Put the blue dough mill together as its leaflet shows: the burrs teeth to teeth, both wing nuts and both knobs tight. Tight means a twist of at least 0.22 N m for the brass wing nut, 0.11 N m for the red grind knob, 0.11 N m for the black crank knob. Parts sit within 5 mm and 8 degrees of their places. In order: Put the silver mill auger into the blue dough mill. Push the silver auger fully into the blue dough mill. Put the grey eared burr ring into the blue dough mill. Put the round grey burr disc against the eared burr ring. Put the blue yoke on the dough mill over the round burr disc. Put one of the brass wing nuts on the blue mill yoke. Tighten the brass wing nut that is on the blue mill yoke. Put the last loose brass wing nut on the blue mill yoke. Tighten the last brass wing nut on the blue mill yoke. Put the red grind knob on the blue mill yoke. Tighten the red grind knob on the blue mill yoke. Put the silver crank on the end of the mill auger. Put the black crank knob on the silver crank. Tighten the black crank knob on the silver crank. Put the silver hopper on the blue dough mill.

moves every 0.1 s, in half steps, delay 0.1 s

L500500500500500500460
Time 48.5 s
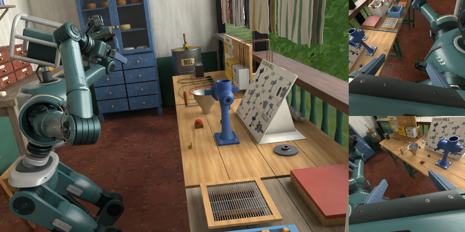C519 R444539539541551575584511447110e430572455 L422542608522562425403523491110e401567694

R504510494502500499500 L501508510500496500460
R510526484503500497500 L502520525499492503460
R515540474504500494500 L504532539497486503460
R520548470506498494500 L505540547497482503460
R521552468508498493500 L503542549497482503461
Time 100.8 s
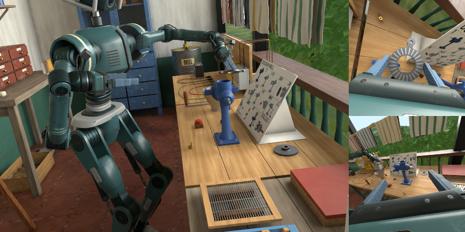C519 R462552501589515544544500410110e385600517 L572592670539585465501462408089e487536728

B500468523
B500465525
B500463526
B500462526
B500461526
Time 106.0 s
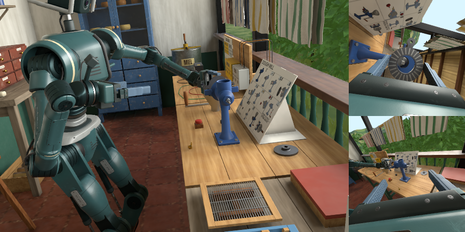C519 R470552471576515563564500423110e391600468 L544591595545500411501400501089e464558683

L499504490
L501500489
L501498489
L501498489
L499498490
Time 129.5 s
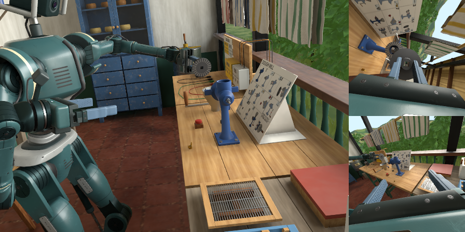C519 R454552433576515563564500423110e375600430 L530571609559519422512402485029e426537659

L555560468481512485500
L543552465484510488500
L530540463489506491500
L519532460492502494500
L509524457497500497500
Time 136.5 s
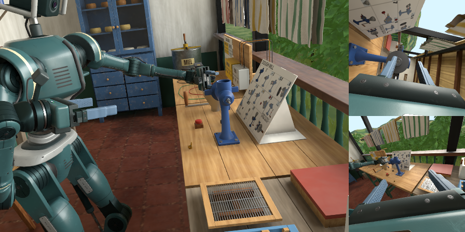C519 R454552433576515563564500423110e375600430 L544586601551497414497400502052e444566643

Le494530487
Le495532485
L500500500501500502500e494532481
Le497532478
Le498534475
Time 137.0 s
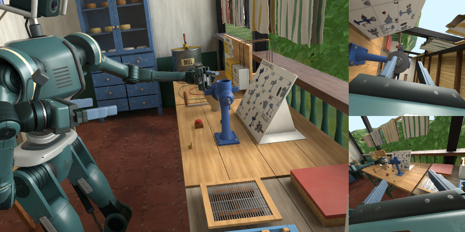C519 R454552433576515563564500423110e375600430 L544586601552497414497400501052e442576638

L499502498e500532475
Le500522481
L500500500
hold
hold
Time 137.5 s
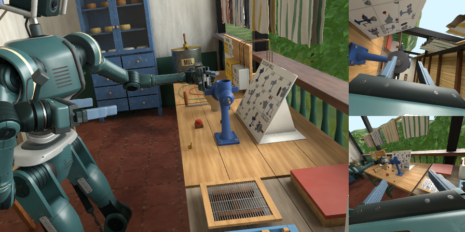C519 R454552433576515563564500423110e375600430 L544586601552497414497400501052e442580635

hold
L494502506505502496488
L486504515512506492500
L479506526519508488500
L474506531522512484500
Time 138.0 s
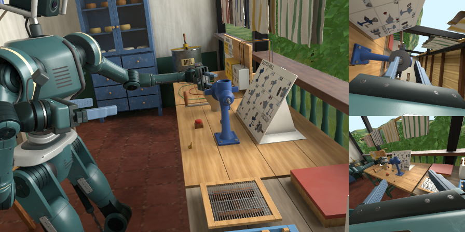C519 R454552433576515563564500423110e375600430 L542587603549500413494400496040e442580636

L470508537527512481500
L468508538529514480500
L469510540529514480500
L469510540529514480500
L468510538529514480500
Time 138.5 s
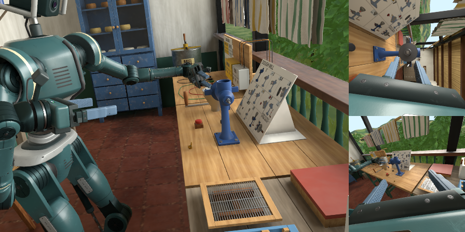C519 R454552433576515563564500423110e375600430 L534589612540515410475407474040e441574641

L469510540529514480500
L470510539528512483500
L474508536526512483500
L478506528520510485500
L484504522515508489500
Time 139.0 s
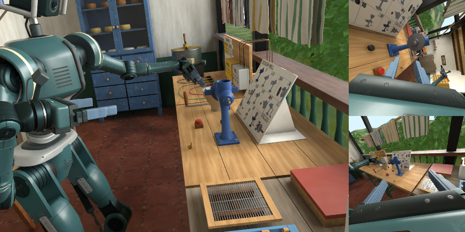C519 R454552433576515563564500423110e375600430 L526591623533532411455422455040e437568646

L491504511509504495500
hold
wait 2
B501501500
B503504501
L500500500 B506509503
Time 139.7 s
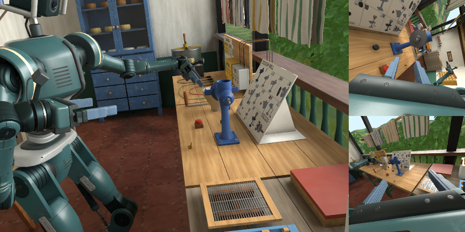C519 R454552433576515563564500423110e375600430 L525592624532535412453425453040e437567647

B509514505
B511519506
B514523507
B517527508
B519531509
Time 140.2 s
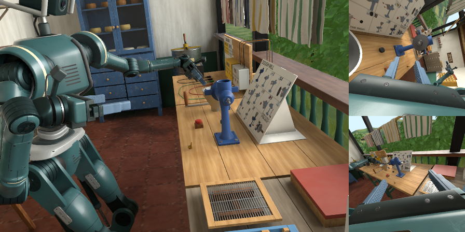C519 R462552440575515564565500424110e383600436 L529591633534535413454425452040e441567655

B521534510
B522536511
B523537511
B523539511
B524540512
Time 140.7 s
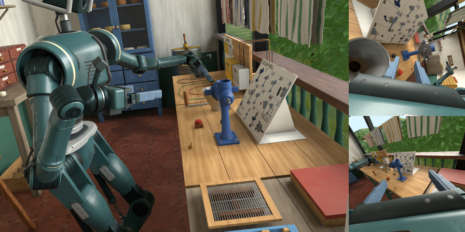C519 R480552458573515567568500427110e401600451 L540592654537535414456425451040e451567672

B524540512
B524538512
B523537511
B521535511
B520533510
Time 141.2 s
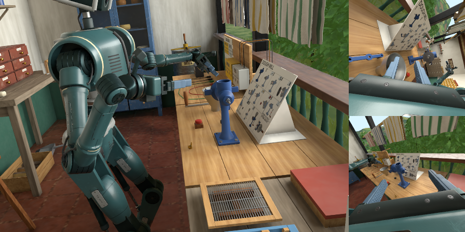C519 R499552480570515570571500430110e421600470 L551592677540535415458425449040e462567692

B518529509
B516526508
B513522506
B511517505
B508512504
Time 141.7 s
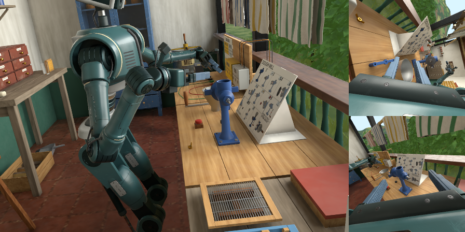C519 R513552496567515572573500432110e435600483 L559592695543535417459425448040e469567707

B505508503
hold
hold
hold
hold
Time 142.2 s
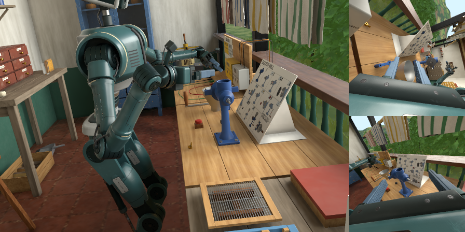C519 R516552500567515573574500432110e438600487 L560592700544535417460425447040e470567710

hold
hold
hold
hold
L499506496505506496500
L500512494509512495500
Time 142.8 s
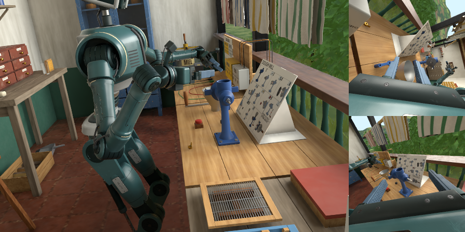C519 R516552500567515573574500432110e438600487 L560592700544535417460425447040e470567710

L501518489515516493500
L500522485520520489500
L497526484521524487500
L499526484523528486500
L499528484524528488500
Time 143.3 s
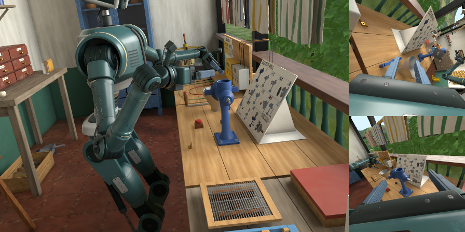C519 R516552500567515573574500432110e438600487 L560596697534543416446436445040e475567708

L499528484524526488500
L500528485524526488500
L500528487523526486500
L500528485523528486500
L500528485525528486500
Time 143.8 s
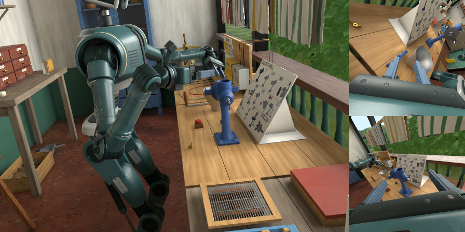C519 R516552500567515573574500432110e438600487 L560604693519557420426455450040e482566705

L500526487525526488500
L500528487524526488500
L500528487523526486500
L502528487523526486500
L501528489524526488500
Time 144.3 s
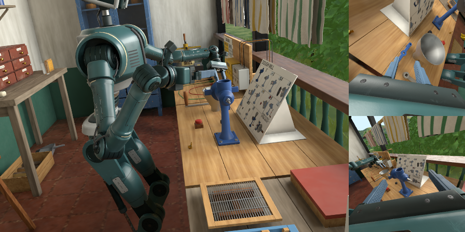C519 R516552500567515573574500432110e438600487 L560611689508572431411474463040e484566704

L503526489524528488500
L503526489525528486500
L503526489523526486500
L501526489524524488500
L501524491522524489500
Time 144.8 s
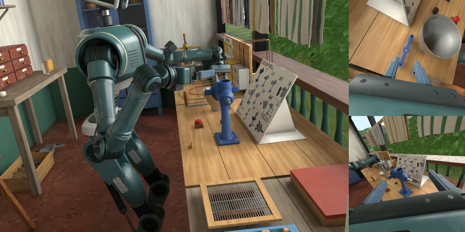C519 R516552500567515573574500432110e438600487 L560619686502585448402492484040e486567702

L502520493518520490500
L503514495512514492500
L501508496
L499502498502502499500
L500500500
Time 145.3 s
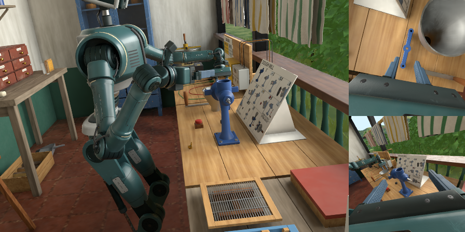C519 R516552500567515573574500432110e438600487 L561622684501591458400500497040e485567702

hold
hold
hold
L501508497500502500500
L504518494
L506528492500502500500
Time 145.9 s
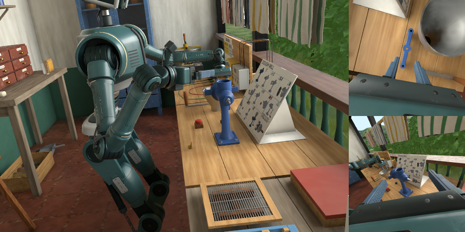C519 R516552500567515573574500432110e438600487 L561623684501591458400500497040e486568702

L505534490500502500500
L503536491
L503534491
L502528493
L501522496
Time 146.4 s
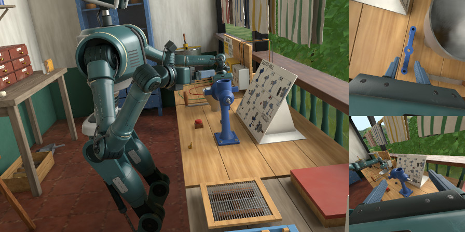C519 R516552500567515573574500432110e438600487 L562631682500591458400500499040e488571699

L501516496
L501510497
hold
hold
L500500500
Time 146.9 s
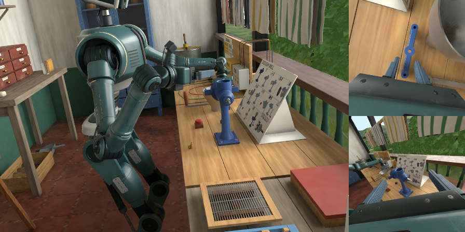C519 R516552500567515573574500432110e438600487 L562635681500591458400500499040e488572697

L500500500500500500466
hold
hold
hold
hold
hold
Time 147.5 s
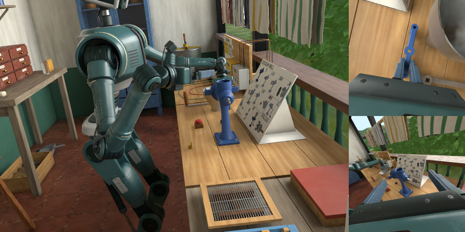C519 R516552500567515573574500432110e438600487 L562635681500591458400500499014e488572697

L500496500
L502488499
L507476502
L514464504
L521458506
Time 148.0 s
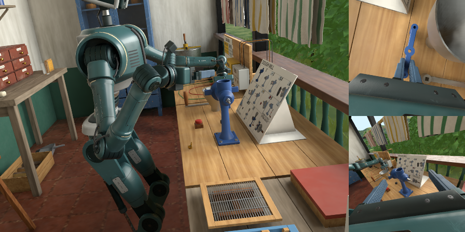C519 R516552500567515573574500432110e438600487 L563632681500591458400500499013e489571698

L527458506
L528462508
L523470507
L516480503
hold
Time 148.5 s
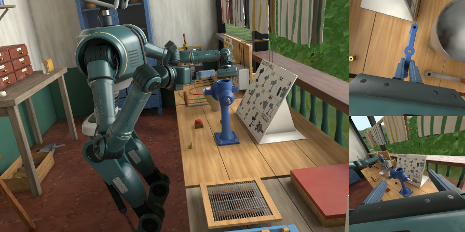C519 R516552500567515573574500432110e438600487 L569623683500591458400500499013e495566695

hold
L500500500
hold
L501494496496498501500
L501484489493494504500
L502472480489486510500
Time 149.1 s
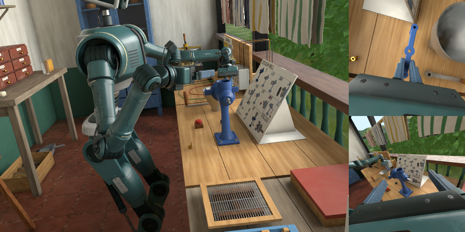C519 R516552500567515573574500432110e438600487 L570622683500590457400499498013e496566694

L503462472486480515500
L504454465483476518500
L503450463481476519500
L505448463479474519500
L505448463479474519500
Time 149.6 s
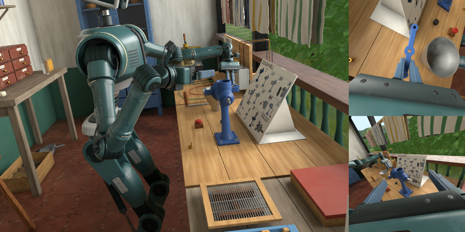C519 R516552500567515573574500432110e438600487 L571611675497583445403483480013e498564693

L504448461479474519500
L504448461481474519500
L505450463481474521500e500506494
L503450463480474521500
L500456460479474519500
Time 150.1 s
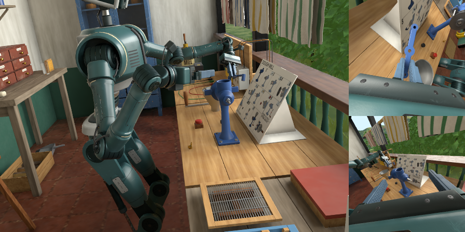C519 R516552500567515573574500432110e438600487 L573597664499571429417460461013e499564692

L491462459479474519500
L481470456477476520500
L470482451475478521500
L462490447473478519500
L459492446473480519500
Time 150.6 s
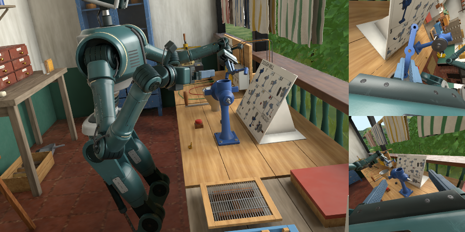C519 R516552500567515573574500432110e438600487 L568591653504557418434440455013e493570695

L459492446473480519500
L460492448473480519500
L458494448473480519500
L458494448475480519500
L460494448475480521500
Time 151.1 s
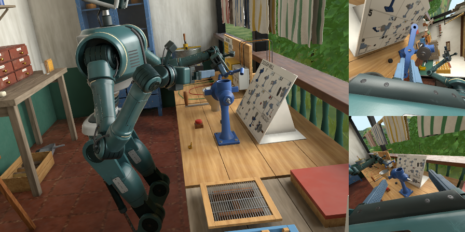C519 R516552500567515573574500432110e438600487 L557589639512537408455420461013e479579699

L460494448475480519500e445534499
L460494448473480519500
L460496448473480519500
L461496450473480519500
L461496450475480519500
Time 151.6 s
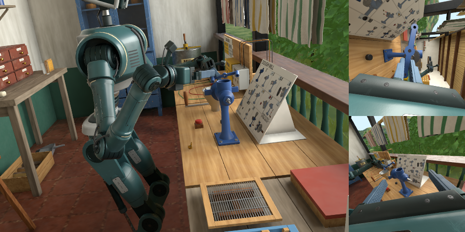C519 R516552500567515573574500432110e438600487 L547587625525519405477406475013e464587699

L461494450475482519500
L461496450475482519500
L464498448476482518500
L471502448480484515500
L482504451485488511500
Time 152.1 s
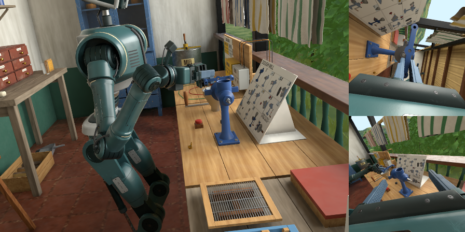C519 R516552500567515573574500432110e438600487 L537586611541503409497400496013e449594695

L494508454491494505500
L501510458494498502500
L506510467498498501500
L506506479
L501502491
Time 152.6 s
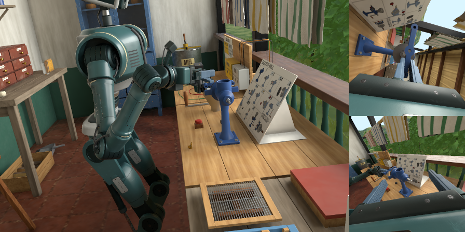C519 R516552500567515573574500432110e438600487 L537589602545500411501400500013e450597691

L499500498
hold
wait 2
L497502499
L493504498
L490506495
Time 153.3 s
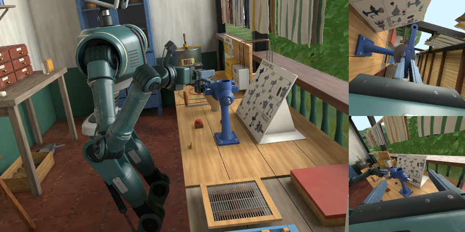C519 R516552500567515573574500432110e438600487 L537589601545500410501400500013e450597691

L491504492
L495504491
L498502492
L499500492
L499498490
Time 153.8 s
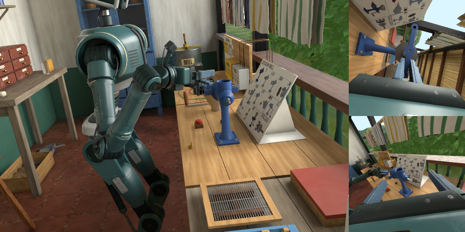C519 R516552500567515573574500432110e438600487 L535590599545500411501400500013e449598690

L499498490
L499498490
L499500492
L499500492
hold
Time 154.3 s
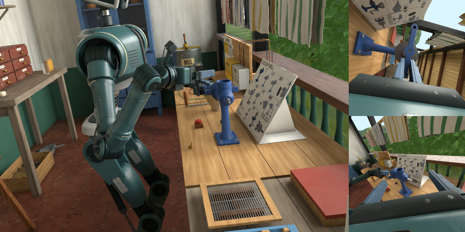C519 R516552500567515573574500432110e438600487 L535590597545500411501400500013e450598690

hold
hold
L500500494
L500500487e503506491
L500500481
L500500475
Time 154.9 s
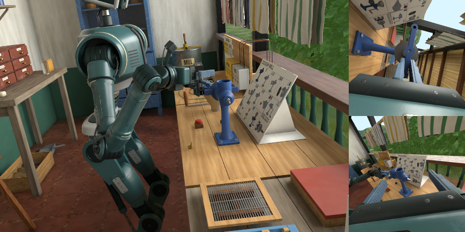C519 R516552500567515573574500432110e438600487 L535590595545500411500400500013e452599688

L501500470
L501500470
L500500475
L499500477
L500500481
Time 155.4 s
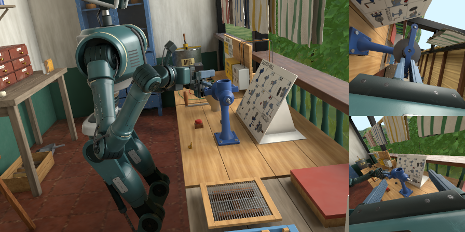C519 R516552500567515573574500432110e438600487 L535590588545500410500400500013e455600686

L500500487
L499500492
L500500494
hold
hold
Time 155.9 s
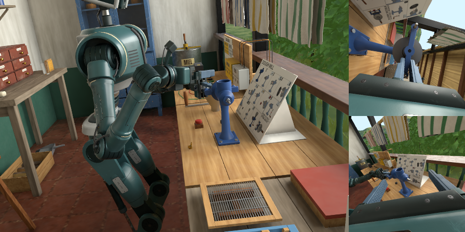C519 R516552500567515573574500432110e438600487 L535590585545500410500400500013e457601685

hold
L499500496500500500527
hold
hold
L503500501
hold
